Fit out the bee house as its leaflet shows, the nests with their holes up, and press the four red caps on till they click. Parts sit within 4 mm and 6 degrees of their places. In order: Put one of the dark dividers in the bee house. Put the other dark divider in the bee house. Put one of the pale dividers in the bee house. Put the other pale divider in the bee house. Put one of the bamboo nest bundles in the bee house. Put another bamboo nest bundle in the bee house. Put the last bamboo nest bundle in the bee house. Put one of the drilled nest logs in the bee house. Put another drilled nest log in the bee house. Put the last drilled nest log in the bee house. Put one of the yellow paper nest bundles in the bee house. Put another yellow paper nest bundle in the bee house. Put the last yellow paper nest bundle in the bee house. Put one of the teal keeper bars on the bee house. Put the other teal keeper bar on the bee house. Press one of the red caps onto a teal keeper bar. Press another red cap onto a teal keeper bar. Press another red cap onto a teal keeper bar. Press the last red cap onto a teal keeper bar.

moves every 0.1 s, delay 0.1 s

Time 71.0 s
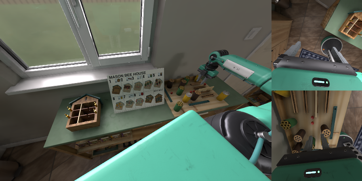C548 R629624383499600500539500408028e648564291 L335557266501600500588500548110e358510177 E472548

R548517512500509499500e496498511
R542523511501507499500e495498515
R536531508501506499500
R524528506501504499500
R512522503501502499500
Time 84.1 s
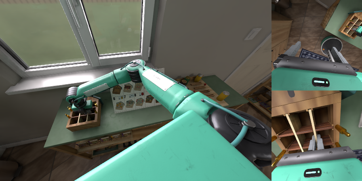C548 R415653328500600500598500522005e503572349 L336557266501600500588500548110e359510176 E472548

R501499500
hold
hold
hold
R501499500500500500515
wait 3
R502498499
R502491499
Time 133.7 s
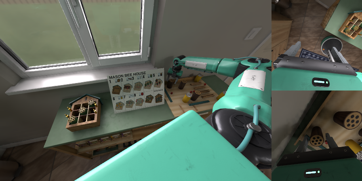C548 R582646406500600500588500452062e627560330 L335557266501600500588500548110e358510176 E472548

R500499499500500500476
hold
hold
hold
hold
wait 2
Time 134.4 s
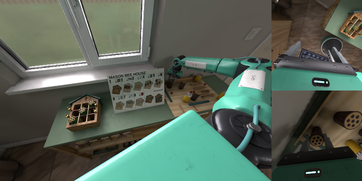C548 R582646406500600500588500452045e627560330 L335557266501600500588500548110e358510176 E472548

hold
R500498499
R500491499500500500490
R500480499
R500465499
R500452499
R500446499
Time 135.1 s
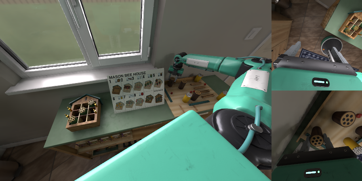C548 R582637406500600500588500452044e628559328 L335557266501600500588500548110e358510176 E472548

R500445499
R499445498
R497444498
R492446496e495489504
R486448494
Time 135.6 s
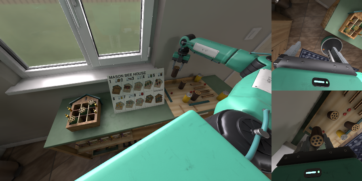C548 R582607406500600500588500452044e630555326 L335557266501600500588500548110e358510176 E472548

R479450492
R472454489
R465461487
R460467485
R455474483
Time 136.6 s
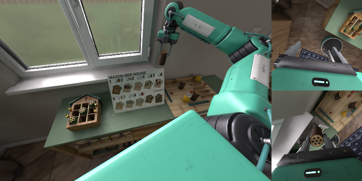C548 R542572392501600500588500452044e615543340 L335557266501600500588500548110e358510176 E472548

R449498481e471490518
R450499481e469492518
R449499480e467490517
R449499481e464488516
R450498481
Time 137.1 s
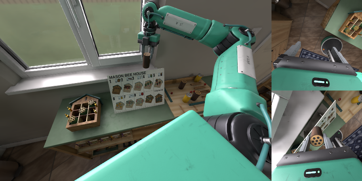C548 R514572382501600500588499452044e599537349 L335557266501600500588500548110e359510176 E472548

R449499481
R449499482
R450499482
R451500481e456491508
R451501481
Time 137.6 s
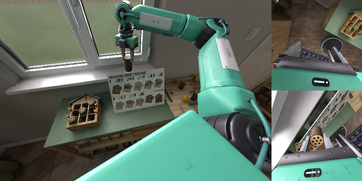C548 R485571372501600500588499452044e576532357 L335557266501600500588500548110e359510176 E472548

R451501481
R450502481
R450504482
R450506482e451498497
R452507482e451499495
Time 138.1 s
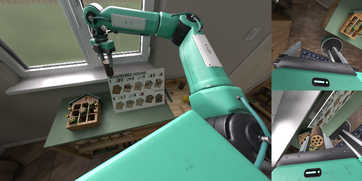C548 R457573362501600500588499452044e549529359 L335557266501600500588500548110e359510176 E472548

R453508482e452502493
R452511481e451504490
R452513482
R453516483
R455520483
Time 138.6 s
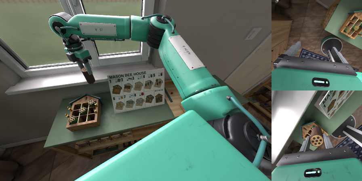C548 R429579352501600500588499452044e522530354 L335557266501600500588500548110e359510176 E472548

R457524484
R459527485
R463533486
R466538488
R472542490
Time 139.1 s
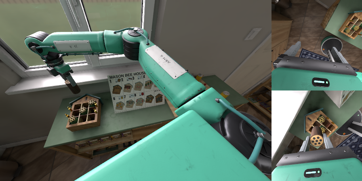C548 R405594343501600500588499452044e498539345 L336557266501600500588500548110e360510176 E472548

R478546492
R485548495
R492547497
R497536499
R499523499
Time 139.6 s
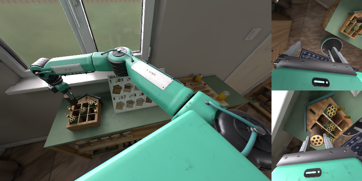C548 R393619339501600500588499452044e486554337 L336557266501600500588500548110e360510176 E472548

R501510499
hold
hold
hold
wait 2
R502499500
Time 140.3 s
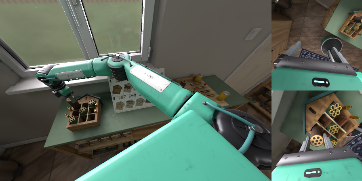C548 R392626339500600500588500452044e485558337 L336557266501600500588500548110e360510176 E472548

R503499500
hold
R502498500
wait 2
R501504499
R501510499
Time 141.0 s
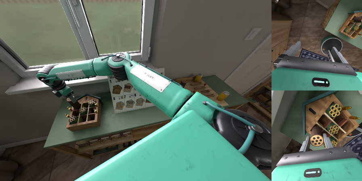C548 R392626339500600500588500452044e485557337 L336557266501600500588500548110e360510176 E472548

R501518499
R502524500
R502527500
R502526499
R502520499
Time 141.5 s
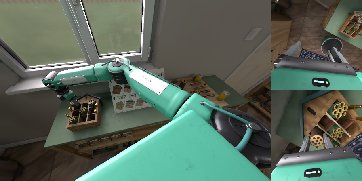C548 R392637339500600500588500452044e484564336 L336557266501600500588500548110e360510176 E472548

R501512499
R501504499
hold
hold
R502500499500499500510
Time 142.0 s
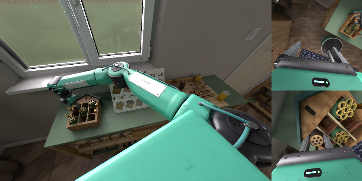C548 R392644339500600500588500452044e484568335 L336557266501600500588500548110e360510176 E472548

R502500499500499500508
hold
hold
R502494500
R503486500
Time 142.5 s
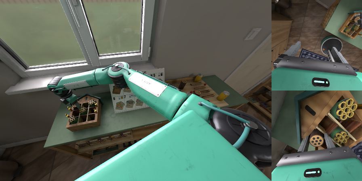C548 R392644339500600500588500453052e484568335 L336557266501600500588500548110e360510176 E472548

R504473500
R506459501
R510451502
R515449503
R521451505
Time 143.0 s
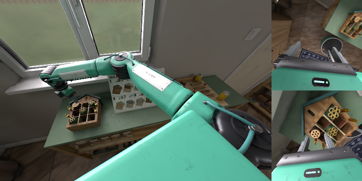C548 R395625340500600500588500453052e488558339 L336557266501600500588500548110e360510176 E472548

R527453507e522469515
R532457509500500500509e527471516
R537462510
R542468512
R546472513
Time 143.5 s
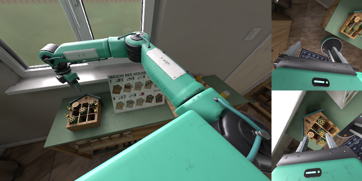C548 R412601345500600501588501453061e503542349 L336557266501600500588499548110e360510176 E472548

R549476514
R550481514
R551485514
R552489514
R552492515
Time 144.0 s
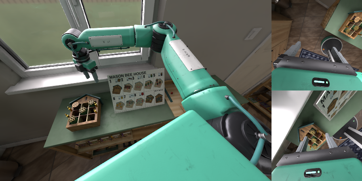C548 R438590353500600501588501453061e529535358 L336557266501600500588499548110e359510176 E472548

R553495515
R554497515e549501504
R554498515e549501501
R553499515e548502498
R552500515
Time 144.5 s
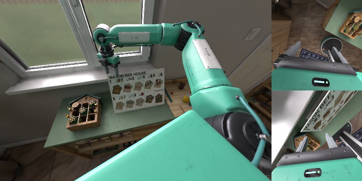C548 R466589361500600501588501453061e558535360 L335558266501600500588500548110e359510176 E472548

R552499514
R552499514
R553500515
R553500515e544506486
R553499515e542507484
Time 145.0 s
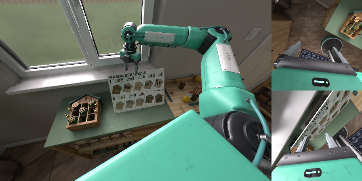C548 R495589369500600500588500453061e585539356 L335557266501600500588499548110e359510176 E472548

R552499515e541508482
R553500514e538510481
R552500514e536510480
R552501514e533509479
R552502514
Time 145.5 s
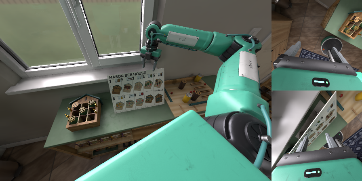C548 R523589378500600500588500453061e608543345 L335557266501600500588500548110e359510176 E472548

R552502514
R552503514
R552505514
R551507514
R550508514
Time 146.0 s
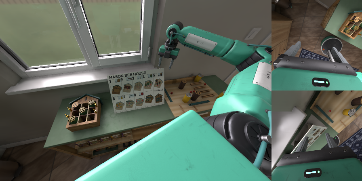C548 R552591386499600500588500453061e625550332 L335557266501600500588500548110e358510176 E472548

R551509514
R550511514
R549514514
R548517513
R547521512
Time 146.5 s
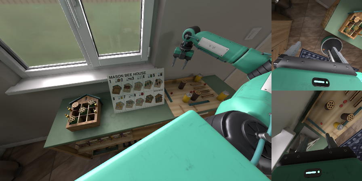C548 R579598395499600500588500453061e634555321 L335557266501600500588500548110e358510176 E472548

R545525512
R542528511
R538533510
R532538508
R524543506
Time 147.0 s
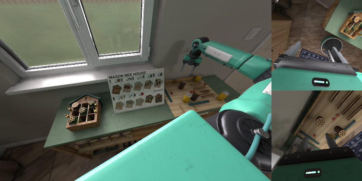C548 R603615401499600500588500453061e638558315 L335557266501600500588500548110e358510176 E472548

R517546504
R511540503
R505527501
R502515499
R500505499500501500500
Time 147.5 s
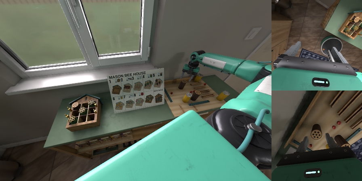C548 R610635403500600500588500453061e637559316 L335557266501600500588500548110e358510176 E472548

hold
hold
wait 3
R499498498
hold
hold
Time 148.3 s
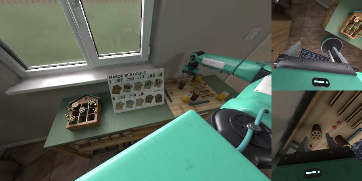C548 R610636403500600500588500452061e637559316 L335557266501600500588500548110e358510176 E472548

hold
R500506500
R500513500
R500518500
R500518500
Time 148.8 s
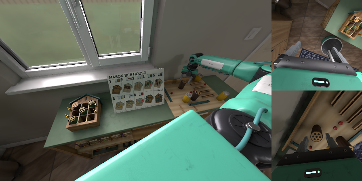C548 R610640403500600500588500452061e636559317 L335557266501600500588500548110e358510176 E472548

R500513499
R500506498
R500501498
hold
R500499499501499500476
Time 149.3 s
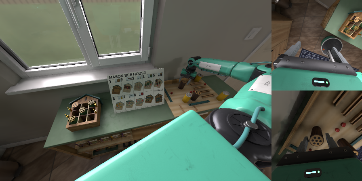C548 R610645403500600500588500452061e635560319 L335557266500600500588500548110e358510176 E472548

hold
R500499499500500500500
hold
R499497499
R499490499
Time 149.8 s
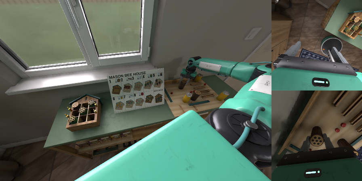C548 R610645403500600500588500453045e635560319 L335557266501600500588500548110e358510176 E472548

R499481499500500500490
R497466498
R495453497
R491447495
R487447494
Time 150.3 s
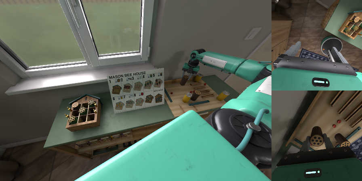C548 R608629403500600500588500453044e637559316 L335557266500600500588500548110e358510176 E472548

R483449493
R480451492
R475453490
R471455488
R467458486
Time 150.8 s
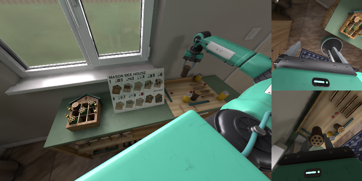C548 R597602399500600500588500453044e638557315 L335557266500600500588500548110e358510176 E472548

R463462485
R460467484
R457471484
R455475483e487491517
R454478481e485489518
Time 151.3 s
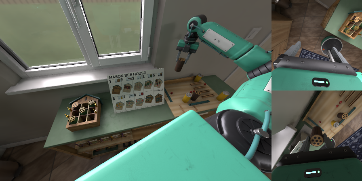C548 R575583391500600500588500453044e634555321 L335557266500600500588500548110e358510176 E472548

R453481481e484490519
R452483481e481490521
R451486481
R451489480
R450491480
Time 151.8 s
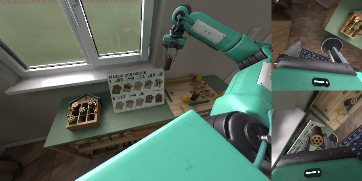C548 R548574381501600500588500453044e624549332 L335557266501600500588500548110e359510176 E472548

R451493480
R451494480
R450496480
R450497480e465487522
R450498480e462487521
